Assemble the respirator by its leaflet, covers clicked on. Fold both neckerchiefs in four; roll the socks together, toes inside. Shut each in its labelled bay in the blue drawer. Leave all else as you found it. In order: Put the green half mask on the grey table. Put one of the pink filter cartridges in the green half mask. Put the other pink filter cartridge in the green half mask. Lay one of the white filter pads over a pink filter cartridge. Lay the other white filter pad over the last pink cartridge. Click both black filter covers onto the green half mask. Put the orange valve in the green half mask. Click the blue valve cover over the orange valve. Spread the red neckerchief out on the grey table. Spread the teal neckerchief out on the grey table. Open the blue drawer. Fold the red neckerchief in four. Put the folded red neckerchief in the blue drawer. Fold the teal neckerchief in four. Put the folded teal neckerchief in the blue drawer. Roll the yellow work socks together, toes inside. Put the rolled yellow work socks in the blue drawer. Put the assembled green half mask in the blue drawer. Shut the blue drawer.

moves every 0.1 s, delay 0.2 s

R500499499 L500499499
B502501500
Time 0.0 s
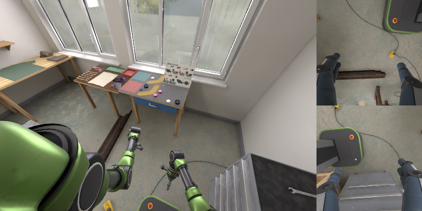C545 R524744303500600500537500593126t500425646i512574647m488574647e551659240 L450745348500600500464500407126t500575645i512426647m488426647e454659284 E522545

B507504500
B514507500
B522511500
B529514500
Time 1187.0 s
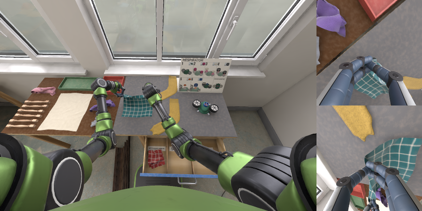C557 R477682398480594529499529404000t500496646i512502647m488501647e531645290 L425684400509598519570480568000t500502643i512499646m488502645e431645295 E500557

R502499515501500501500 L502498515502501501500
R502499514 L501498513502501500500
R502499511 L501499511502501500500
R501499508501500500500 L501499508
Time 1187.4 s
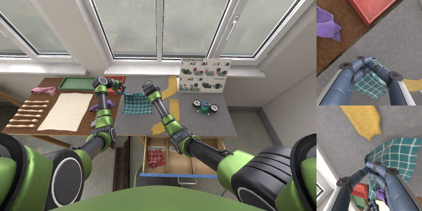C557 R477682403479593530499530405000t500496646i512502647m488501647e530643294 L425684406508597521572479567000t500502643i512499646m488502645e431643299 E500557

hold
hold
hold
R501499499
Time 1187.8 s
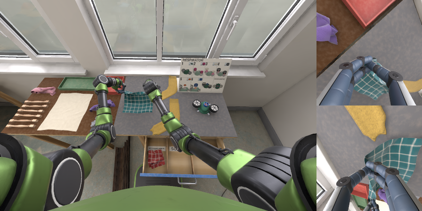C557 R477682405479593530499531405000t500496646i512502647m488501647e529642295 L425684408509597522572479566000t500502643i512499646m488502645e430641301 E500557

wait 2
R502500497 L502499497
R504500495499500500500 L503500494499501500500
R505500492499499500500 L504500491
R506500491498499500500 L505500489499501501500
R507501490498498500500 L506500487499500501500
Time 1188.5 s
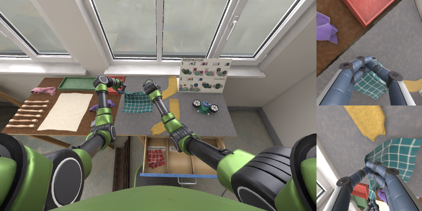C557 R478682404479593530500530405000t500496646i512502647m488501647e530642295 L426684407509597521572479566000t500502643i512499646m488502645e431642300 E500557

R508502490 L506500486498500501500
R507503489498498500500 L506501486
R506503489498498499500 L505502486498501500500
R505503488498498499500 L504503486498501500500
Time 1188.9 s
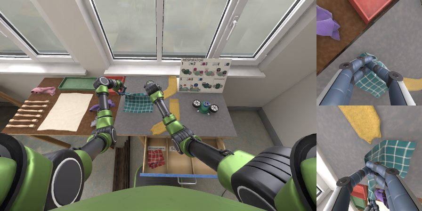C557 R480683401479594527502528404000t500496646i512502647m488501647e532644292 L427684402508598520573481566000t500502643i512499646m488502645e432644297 E500557

R504504487498498499500 L504504487498500501500
R504504487498498499500 L503504487498500501500
R503504488497498499500 L504505487498500501500
R503505488 L503505487498500500500
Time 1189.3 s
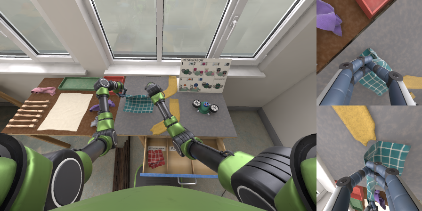C557 R481685397479595525504526404000t500496646i512502647m488501647e533646290 L428686398507598517573483566000t500502643i512499646m488502645e433646294 E500557

R503505488498498499500 L503504487498500500500
R503505487498498499500 L503504487498500500500
R503504488498498499500 L503504486498501501500
R503504488498498499500 L503505487498501501500
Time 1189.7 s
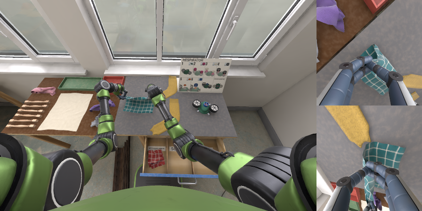C557 R482686393480596522507523403000t500496646i512502647m488501647e534647288 L429688394507599515573484566000t500502643i512499646m488502645e434648291 E500557

R503505488498498498500 L503505487498500501500
R503507488497498498500 L503506488497500501500
R502508489498498498500 L502507489
R502508490498498498500 L502508489497500500500
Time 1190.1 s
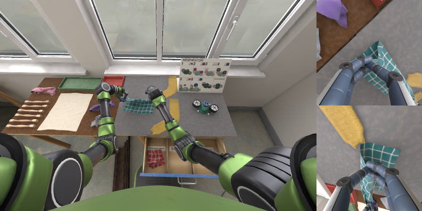C557 R482688390481596519509521403000t500496646i512502647m488501647e535648286 L430690390506599512574487566000t500502643i512499646m488502645e434649288 E500557

R502508490498498497500 L502508489497500500500
R502508490498498497500 L502508489497500501500
R502509490498498497500 L502508489497500501500
R502509490498498498500 L502508489
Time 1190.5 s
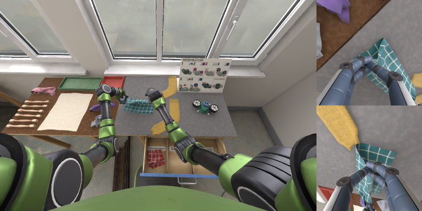C557 R483691386484597516512518402000t500496646i512502647m488501647e535649285 L430693386506599509574490567000t500502643i512499646m488502645e435650286 E500557

R503508490498498498500 L502508489497501500500
R502508490498499498500 L502508490497501501500
R502508490498499497500 L502508490
R502510491498498497500 L502509491498500501500
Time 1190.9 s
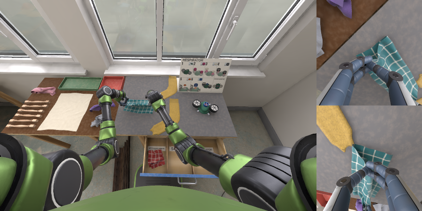C557 R483695383486598513515515402000t500496646i512502647m488501647e536650283 L430696383505600506574492567000t500502643i512499646m488502645e435651284 E500557

R502511492498498498500 L501509491498500501500
R501512493498498498500 L501510492
R501511493498499498500 L501510492499500501500
R501510493498499498500 L501509493499500501500
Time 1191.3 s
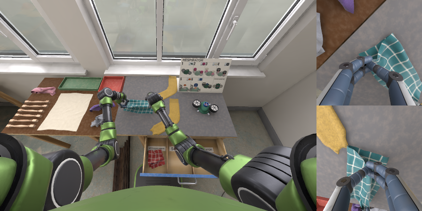C557 R484699381489599511517512402000t500496646i512502647m488501647e536650282 L431699380504600503574495567000t500502643i512499646m488502645e436652283 E500557

R501509494498499498500 L501508494499500502500
R501508495498499499500 L501506495
R501506496499499499500 L501505496
hold
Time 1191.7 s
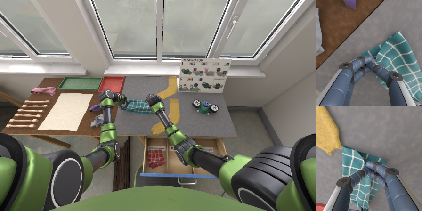C557 R484702379491599508518510402000t500496646i512502647m488501647e536650282 L431703378503600502574497567000t500502643i512499646m488502645e437652281 E500557

hold
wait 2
R501500498499500500500 L501500500
R501501496498500500500 L502501501
R502502495497500499500 L502502502499500501500
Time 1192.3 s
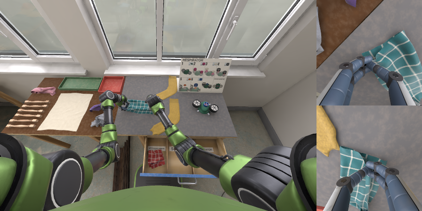C557 R484703378492599508519509402000t500496646i512502647m488501647e536650282 L431704378502600502574497567000t500502643i512499646m488502645e437652281 E500557

R502503494497500499500 L502502503
R502504493496499499500 L502503504499499501500
R502504492496499500500 L503503504499499501500
R502503493496500500500 L503503504
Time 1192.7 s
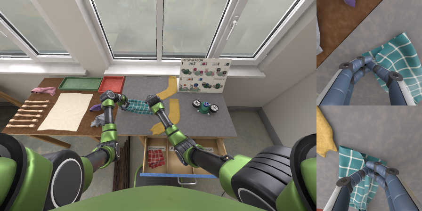C557 R484704377492600504519506402000t500496646i512502647m488501647e535650282 L431704379502600501574498567000t500502643i512499646m488502645e437652282 E500557

R502503493497500499500 L502502503
R502503494497500499500 L502502502500500501500
L501501502
R501501497 L501500501500500501500
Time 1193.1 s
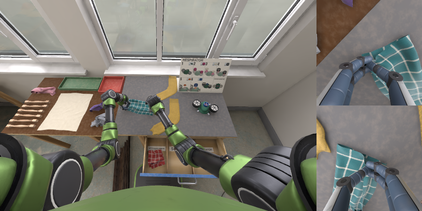C557 R485705375493600500520501402000t500496646i512502647m488501647e535650282 L432706380501600500574499567000t500502643i512499646m488502645e437651284 E500557

hold
hold
hold
hold
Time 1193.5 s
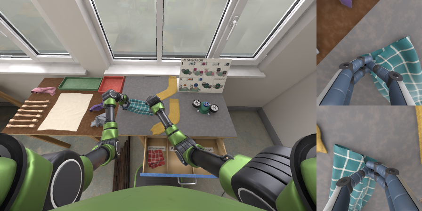C557 R485706374493600499520500402000t500496646i512502647m488501647e535650282 L432706381500600500574500567000t500502643i512499646m488502645e437651284 E500557

R501500499500499500500 L500499494500498500500
L500499489500496500500
R500499498500498500500 L499499483500493500500
R500499498500498500500 L499499479500491500500
R499500497500497500500 L499499476500490500500
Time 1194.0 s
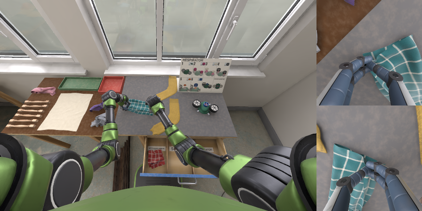C557 R485706374493600498521500402000t500496646i512502647m488501647e536650282 L432706378500600500571500570000t500502643i512499646m488502645e437652281 E500557

R499500498500497500500 L499499474500489500500
R499500498500497500500 L500499474500489500500
R499500498500497500500 L501499473499489500500
R499500498500497500500 L502499473500489500500
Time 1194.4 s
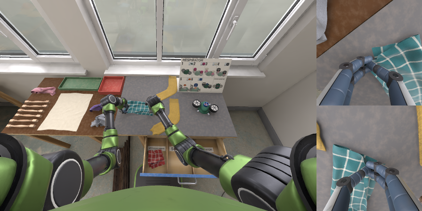C557 R484706373494600498524500403000t500496646i512502647m488501647e536650282 L431706370500600500562500579000t500502643i512499646m488502645e439655272 E500557

R499500498500497500500 L503499473500488500500
R499499498500497500500 L504500473500488501500
R499499497500497500500 L506500473500488501500
R499499497500497501500 L507499474500489500500
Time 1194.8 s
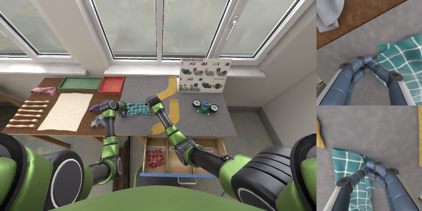C557 R484706373494600498528500404000t500496646i512502647m488501647e535650282 L432706361500600500550500586000t500502643i512499646m488502645e442657262 E500557

R499500498500497501500 L507499474500489500500
R499500498500497500500 L508499474500488500500
R499500498500497500500 L509500474499488500500
R499500498500497500500 L510500474499488500500
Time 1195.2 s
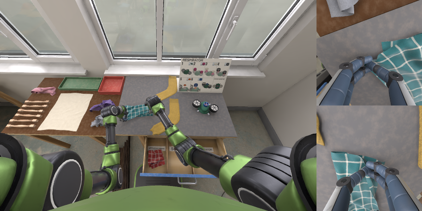C557 R483706373493600498531500405000t500496646i512502647m488501647e536650282 L434706353500600500538500592000t500502643i512499646m488502645e444658252 E500557

R499500498500497500500 L511499475500488500500
R499500498500497500500 L511499477500489500500
R499499498500497500500 L511499480500490500500
L509500484500492500500
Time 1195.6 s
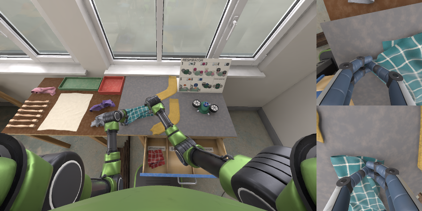C557 R483706372493600497534500406000t500496646i512502647m488501647e536650282 L437706344500600500525500597000t500502643i512498646m488502645e445658242 E500557

L507500487500494500500
R500500499500499500500
L502499496
hold
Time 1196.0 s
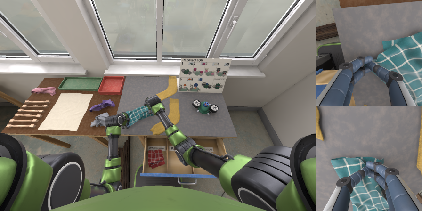C557 R482706372493600497536500407000t500496646i512502647m488501647e536650282 L440706340500600500517500599000t500502643i512498646m488502645e446657237 E500557

hold
L500496502500501500500
L499491505500503501500
L499486509500505501500
L498483512500506500500
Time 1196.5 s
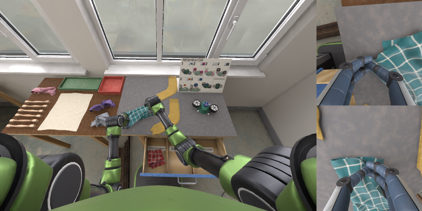C557 R482706372494600497536500407000t500496646i512502647m488501647e536650282 L440705340500600500518500598000t500502643i512498646m488502645e446657238 E500557

L498480514500507500500
L497479515500507500500
L496479517500508500500
L496481518500508500500
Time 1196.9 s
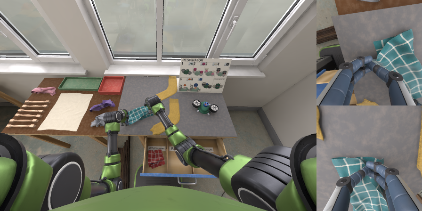C557 R482706372494600497536500407000t500496646i512502647m488501647e536650282 L439699345500600500526500597000t500502643i512499646m488502645e445658243 E500557

L495483520500508500500
L494485521500508500500
L493486522500508500500
L493487522500507500500
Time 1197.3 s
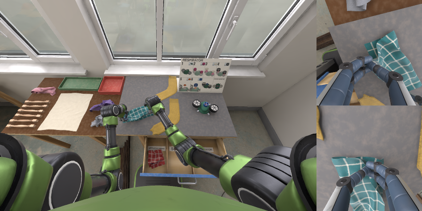C557 R482706372494600497536500407000t500496646i512502647m488501647e536650282 L437693352500600500535500594000t500502643i512499646m488502645e444658252 E500557

L494491523500506500500
L494495524500506500500
L495499523501505500500
L495500520501504500500
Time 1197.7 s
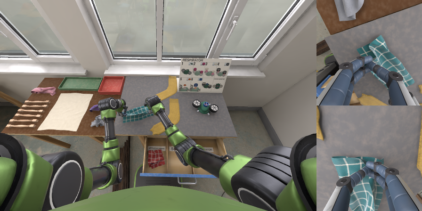C557 R482706372494600497536500407000t500496646i512502647m488501647e536650282 L435690360500600499542501591000t500502643i512499646m488502645e442657262 E500557

L496500516
L497500512500502500500
L499499508
hold
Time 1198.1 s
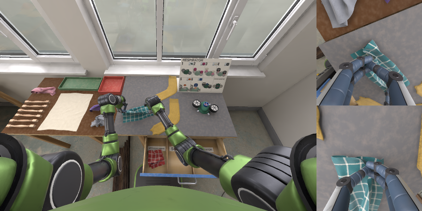C557 R482706372494600497536500407000t500496646i512502647m488501647e536650282 L433690366500600500545500589000t500502643i512499646m488502645e441656268 E500557

hold
hold
L501497503501501500500
L502496508502502500500
L503494513502502499500
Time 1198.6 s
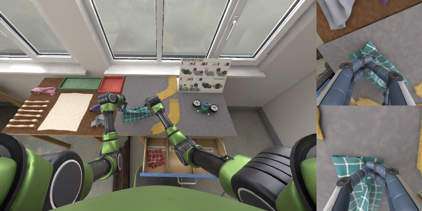C557 R482706372494600497536500407000t500496646i512502647m488501647e536650282 L433690367500600500546500589000t500502643i512499646m488502645e441656269 E500557

L504493517503503499500
L504492520503503498500
L504491522504504498500
L504493522503504498500
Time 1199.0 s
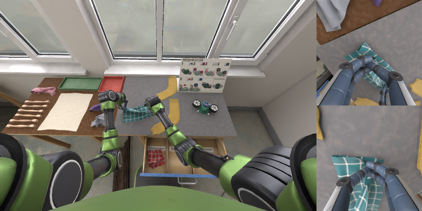C557 R482706372494600497536500407000t500496646i512502647m488501647e536650282 L434688373501600503549497587000t500502643i512499646m488502645e440655274 E500557

L504495523503503499500
L504497521502503499500
L503497519502502499500
L503498515502502499500
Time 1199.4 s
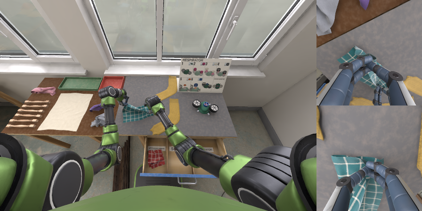C557 R482706372494600497536500407000t500496646i512502647m488501647e536650282 L435687381503600506552493585000t500502643i512499646m488502645e439653280 E500557

L502498512
hold
L501498503
hold
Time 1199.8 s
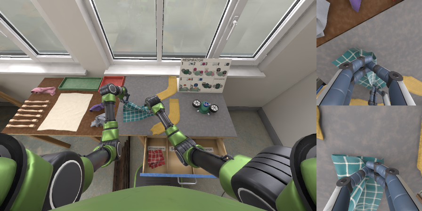C557 R482706372493600497536500407000t500496646i512502647m488501647e536650282 L436687385504600507554492584000t500502643i512499646m488502645e438651283 E500557

hold
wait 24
L500499495
L499499491500499500500
L497500485499498501500
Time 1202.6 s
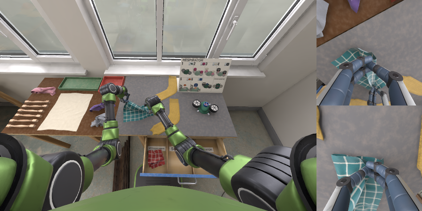C557 R482706372493600497536500407000t500496646i512502647m488501647e536650282 L436686386504600507554492584000t500502643i512499646m488502645e438651283 E500557

L497500481
L497501478498498501500
L497501477498497501500
L497504477497497501500
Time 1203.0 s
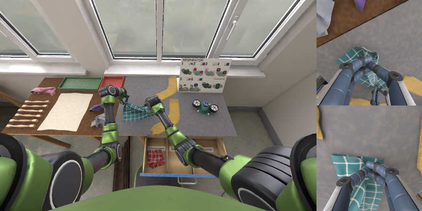C557 R482706372494600497536500407000t500496646i512502647m488501647e536650282 L435687379503600506552493585000t500502643i512499646m488502645e439653279 E500557

L498506477497497502500
L499508478497498502500
L500508478497498502500
L500510479497498501500
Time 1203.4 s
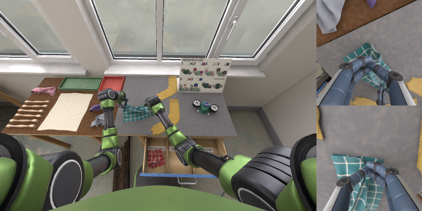C557 R482706372494600497536500407000t500496646i512502647m488501647e536650282 L434689373502600503549496587000t500502643i512499646m488502645e440655273 E500557

L500512480498498501500
L500514481499498501500
L501515482499497501500
L501516482
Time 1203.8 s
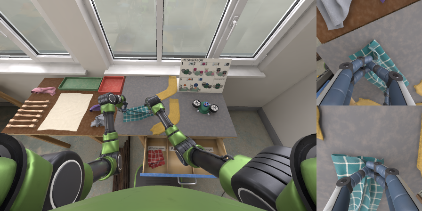C557 R482706372494600497536500407000t500496646i512502647m488501647e536650282 L433693366500600501547499588000t500502643i512499646m488502645e441656267 E500557

R501500499 L502517484500498500500
R502500498 L501518486500498500500
R504500498 L501519488
R504500497 L501518490
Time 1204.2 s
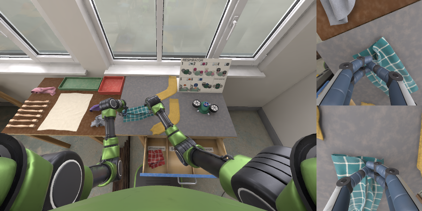C557 R482706372494600497536500407000t500496646i512502647m488501647e536650282 L434699360500600500545500589000t500502643i512499646m488502645e442657261 E500557

R504500498 L502516492500499500500
R503500498 L502513493
L501510495
R502499499
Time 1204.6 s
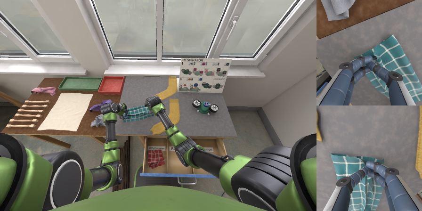C557 R483706371494600497536500407000t500496646i512502647m488501647e536651281 L434705358500600500544500590000t500502643i512499646m488502645e443658257 E500557

hold
hold
R501500499
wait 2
R501500498 L501499497501499500500
